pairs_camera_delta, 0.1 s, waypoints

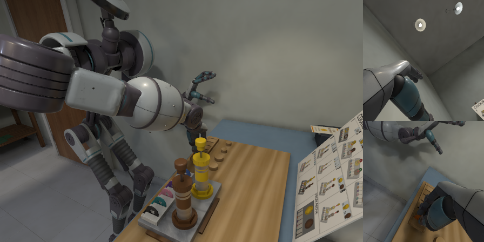R 68 127 895, 5 91 40, 48 -38 79, 0, tips 21 49 153, 34 67 155, 9 68 155. L 160 -169 1094, 87 17 -47, 8 88 48, 119, tips 21 14 152, 30 -130 154, 6 -130 154. Base. Camera 543, -5 -91 -40

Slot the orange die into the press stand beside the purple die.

R: position x=-1 y=-14 z=-7 thumb thumb_x=+3 thumb_y=+23 thumb_z=-9 index index_x=-2 index_y=-10 index_z=-5 middle middle_x=-1 middle_y=-10 middle_z=-5 | L: position x=+1 y=+0 z=+0 rotation rx=-0.1 ry=-0.1 rz=+0.5 thumb thumb_x=+0 thumb_y=+0 thumb_z=+0 index index_x=+0 index_y=+0 index_z=+0 middle middle_x=+0 middle_y=+0 middle_z=+0 | base forward=+0 left=+0 turn_left=+0.0
